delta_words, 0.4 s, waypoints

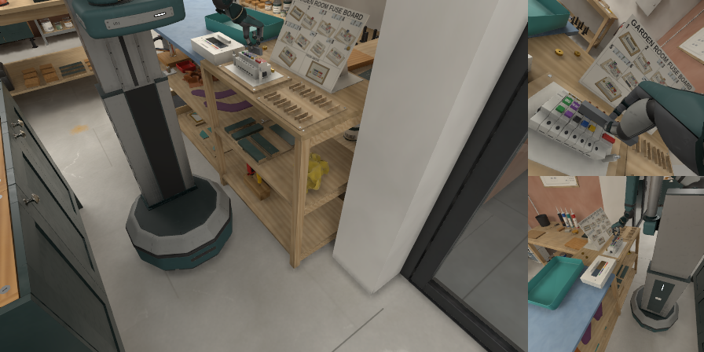R -51 491 1307, 6 100 3, 88 -6 47, 2, tips 16 33 124, 16 55 125, 6 45 62. Base. Camera 1486, -2 68 73, 100 3 0

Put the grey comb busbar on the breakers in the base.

R left 73 down 31 near 13 tipaway 1 ccw 3 tipright 1 close 2t502514496i502486495m500500500 B500500500
